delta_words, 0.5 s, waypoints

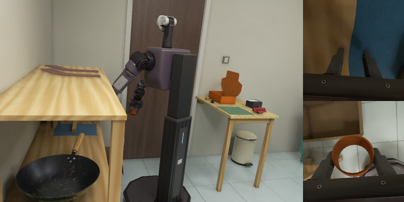R -106 628 1996, -24 93 28, 95 16 25, 66. L -601 636 1565, 0 100 0, 97 0 23, 34. Base. Camera 1409, 2 25 97, 100 -9 0

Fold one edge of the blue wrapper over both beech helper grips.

R right 0 close 3 L left 5 down 10 near 1 B500500500
